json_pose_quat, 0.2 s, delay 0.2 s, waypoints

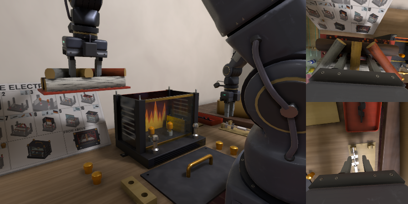R 452 -376 82, 1 -1 -100, -3 -100 1, 32. L 544 312 279, 20 0 -98, -1 -100 0, 59. Base. Camera -1 492 311, 77 -62 -18, -63 -78 -1
{"right": {"position": [0.452, -0.376, 0.082], "rotation": [0.003, 1.000, -0.013, 0.004], "gripper": 0.032}, "left": {"position": [0.544, 0.312, 0.279], "rotation": [0.001, 0.995, -0.003, 0.102], "gripper": 0.059}, "base": [0.000, 0.000, 0.000]}

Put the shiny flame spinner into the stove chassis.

{"right": {"position": [0.381, -0.364, 0.082], "rotation": [0.002, 1.000, -0.006, -0.001]}, "left": {"position": [0.544, 0.312, 0.281], "rotation": [0.000, 0.995, -0.003, 0.100], "gripper": 0.049}}
